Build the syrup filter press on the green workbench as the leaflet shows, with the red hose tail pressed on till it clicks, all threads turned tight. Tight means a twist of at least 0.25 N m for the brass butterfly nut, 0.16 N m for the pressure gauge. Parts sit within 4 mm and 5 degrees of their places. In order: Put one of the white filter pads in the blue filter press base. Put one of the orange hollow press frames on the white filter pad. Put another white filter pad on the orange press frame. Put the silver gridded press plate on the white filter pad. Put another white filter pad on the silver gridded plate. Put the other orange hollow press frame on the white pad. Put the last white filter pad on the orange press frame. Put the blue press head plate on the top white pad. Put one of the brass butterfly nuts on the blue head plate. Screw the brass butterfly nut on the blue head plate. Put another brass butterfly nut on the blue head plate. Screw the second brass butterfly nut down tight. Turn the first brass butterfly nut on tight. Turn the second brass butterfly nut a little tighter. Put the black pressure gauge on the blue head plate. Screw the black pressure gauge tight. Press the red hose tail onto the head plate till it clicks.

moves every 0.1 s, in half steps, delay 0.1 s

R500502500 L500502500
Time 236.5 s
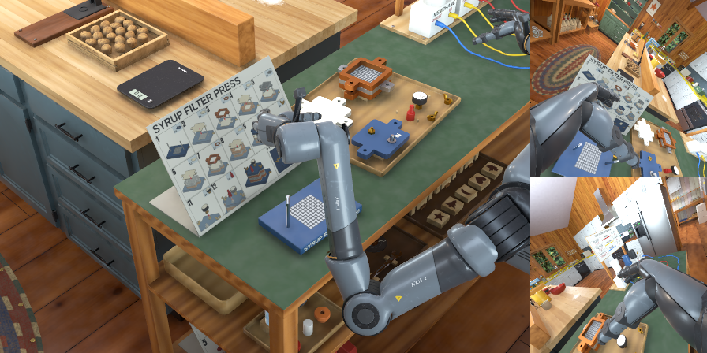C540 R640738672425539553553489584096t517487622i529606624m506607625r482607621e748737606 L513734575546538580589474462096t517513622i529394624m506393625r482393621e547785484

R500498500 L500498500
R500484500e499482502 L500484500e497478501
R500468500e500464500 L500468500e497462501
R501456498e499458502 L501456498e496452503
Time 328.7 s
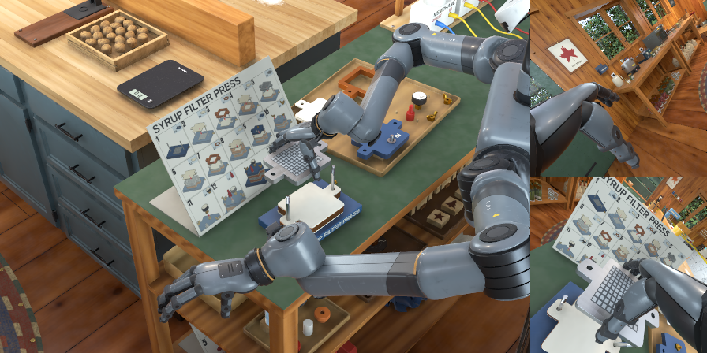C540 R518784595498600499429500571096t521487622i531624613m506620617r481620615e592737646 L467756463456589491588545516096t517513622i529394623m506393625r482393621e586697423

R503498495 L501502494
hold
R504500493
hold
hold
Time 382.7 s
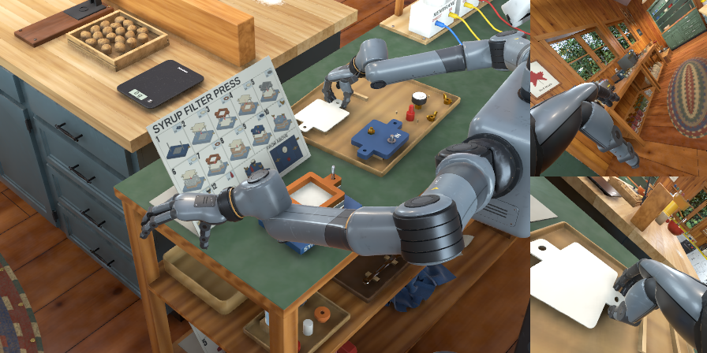C540 R551816706500600500426500567028t516524623i525569624m506569624r487538559e655750659 L455756510455589503589545493096t517513622i529394623m506393625r482393621e560698441

R501462494
R503438490
R506422481
R509410466498498499500
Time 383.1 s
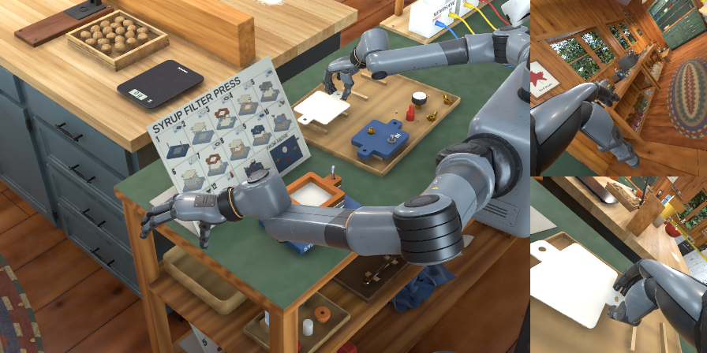C540 R552801704499600500426499567028t516524623i525569624m506569624r487538559e658745660 L455756510455589503589545493096t517513622i529394623m506393625r482393621e560698441

R512410454498496499500
R513408448500496500500
R512408445500496500500e515460506
R508410440499494497500e510456506
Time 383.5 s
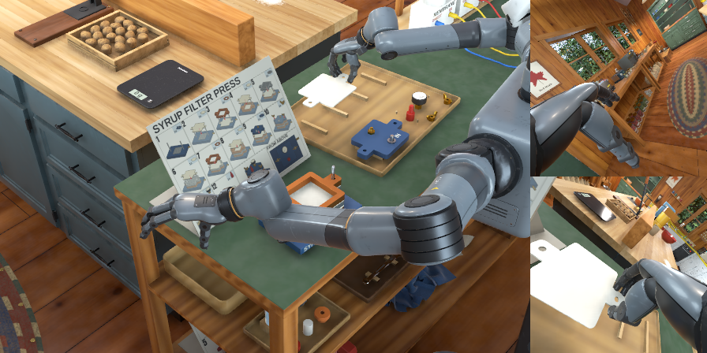C540 R554783695499600500424499565028t517524623i525569624m506569624r487538559e664735662 L455756510455589503589545493096t517513622i529394623m506393625r482393621e560698441

R504412438
R497416435498496499500
R486418430498494499500
R473428425498494499500
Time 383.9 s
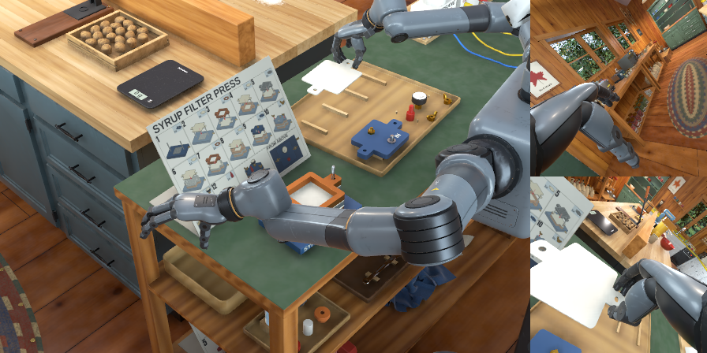C540 R553762679499600500421499562028t516524623i525569624m506569624r487538559e664728663 L455756510455589503589545493096t517513622i529394623m506393625r482393621e560698441

R461438421
R446452420500498500500
R436466421501498498500
R428480424
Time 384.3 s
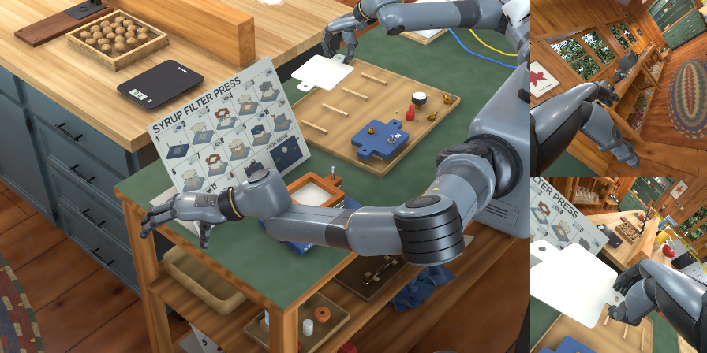C540 R543753665500600500420500560028t517524623i525569624m506569624r487538559e650728663 L455756510455589503589545493096t517513622i529394623m506393625r482393621e560698441

R424492423e419504489
R427504421500502500500
R434514417499506502500
R448528412499508502500
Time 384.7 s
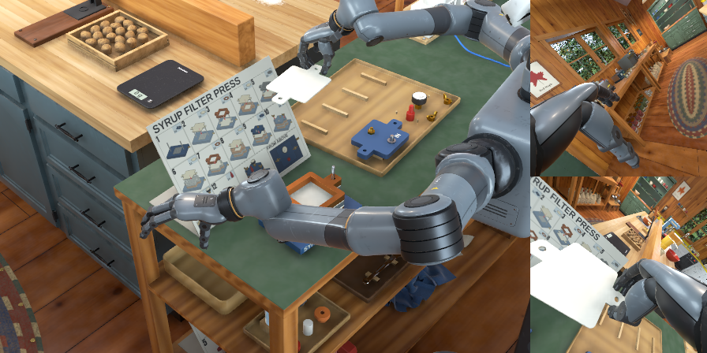C540 R526754645500600499422500563028t517524623i525569624m506569624r487538559e629729659 L455756510455589503589545493096t517513622i529394623m506393625r482393621e560698441

R465538407500508500500
R486550410500508500500
R503560412500508500500
R514568416500508500500e499532493
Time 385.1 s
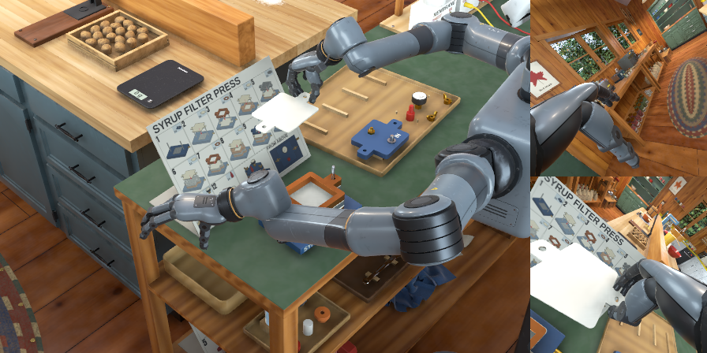C540 R524765626500600500426500568028t517524623i525569624m506569624r487538559e619736653 L455756510455589503589545493096t517513622i529394623m506393625r482393621e560698441

R523570421500508500500
R526568428500508500500
R525562434500508500500
R520546452500506500500
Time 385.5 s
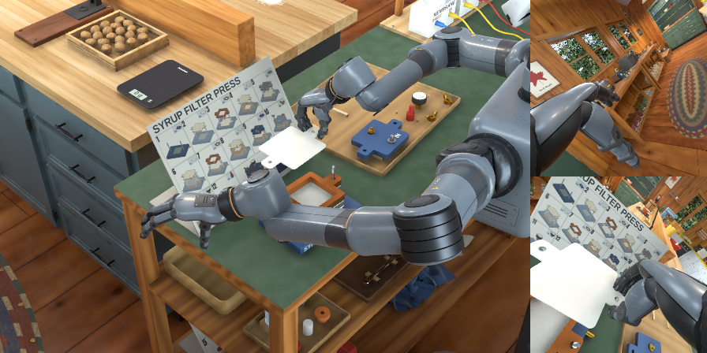C540 R529779612500600500431500572028t517524623i525569624m506569624r487538559e616743649 L455756510455589503589545493096t517513622i529394623m506393625r482393621e560698441

R513532468
R505516482
hold
R499502497
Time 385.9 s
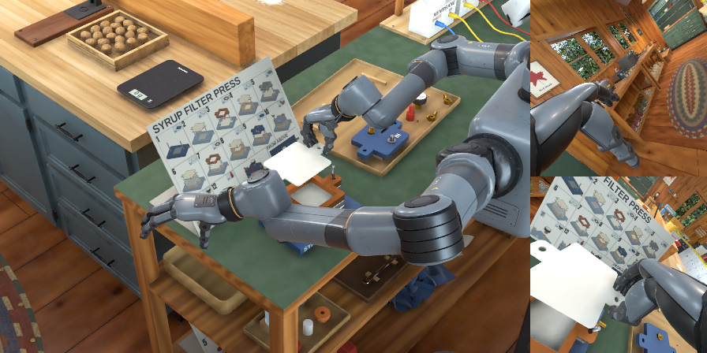C540 R531782610500600500431500572028t517524623i525569624m506569624r487538559e615746647 L455756510455589503589545493096t517513622i529394623m506393625r482393621e560698441

hold
R500500496500502500500
R500500496
R505504491
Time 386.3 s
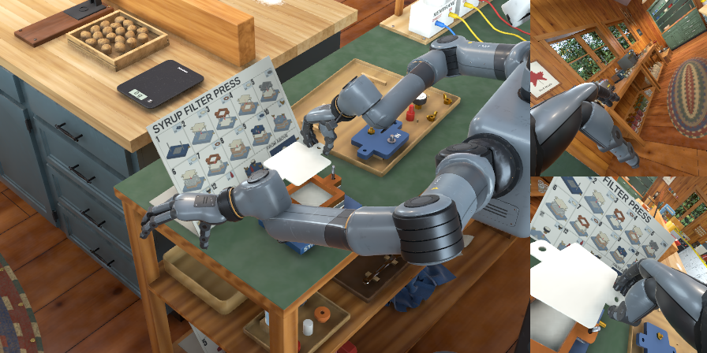C540 R531782610500600500432500573028t517524623i525569624m506569624r487538559e615746647 L455756510455589503589545493096t517513622i529394623m506393625r482393621e560698441

R514508483
R522510473499502502500
R527512467e527510513
R528516465499502502500e526506515
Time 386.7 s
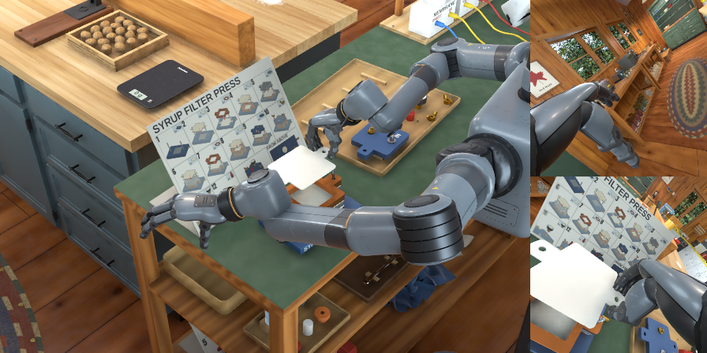C540 R535784605499600499432500574028t517524623i525569624m506569624r487538559e616748647 L455756510455589503589545493096t517513622i529394623m506393625r482393621e560698441

R525518471
R517518477
R507518488
R501514494
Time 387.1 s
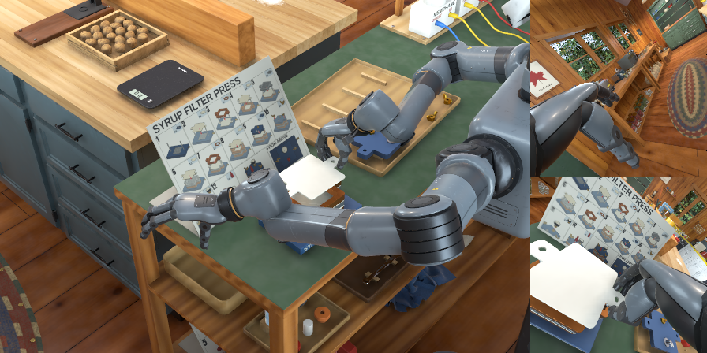C540 R539788601498600499433499574028t517524623i525569624m506569624r487538559e616751646 L455756510455589503589545493096t517513622i529394623m506393625r482393621e560698441

R499508497
hold
hold
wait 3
R500506496
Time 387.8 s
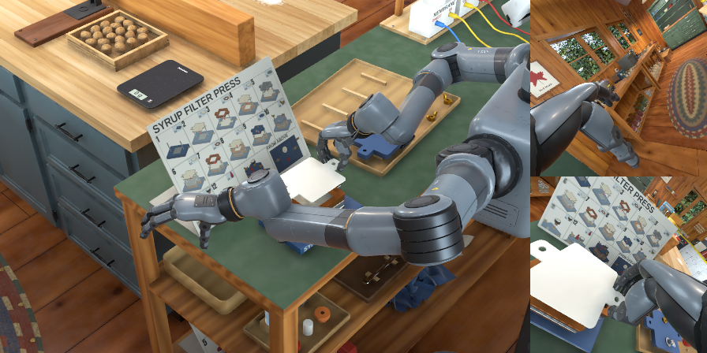C540 R539788601498600499433500574028t517524623i525569624m506569624r487538559e617751646 L455756510455589503589545493096t517513622i529394623m506393625r482393621e560698441

R500508496
R500510496
R497510496
R497510496
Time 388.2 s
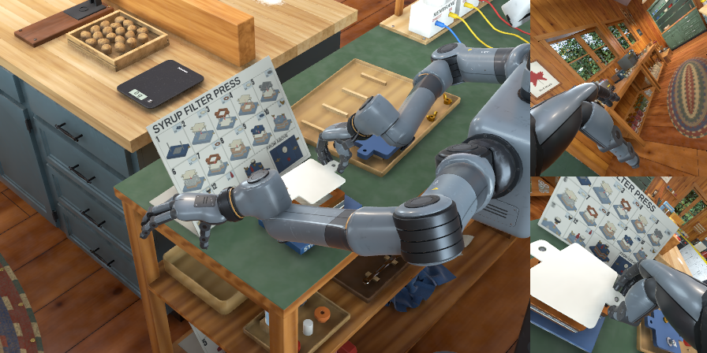C540 R539790601498600499433500574028t517524623i525569624m506569624r487538559e617752646 L455756510455589503589545493096t517513622i529394623m506393625r482393621e560698441

R500510496
R500510496
hold
hold
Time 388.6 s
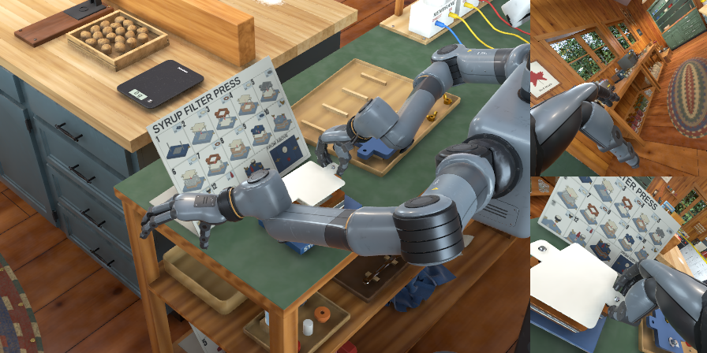C540 R539791601498600499433500574028t517524623i525569624m506569624r487538559e617752646 L455756510455589503589545493096t517513622i529394623m506393625r482393621e560698441

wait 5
R501514498
R501524498
R500528496
R500526496
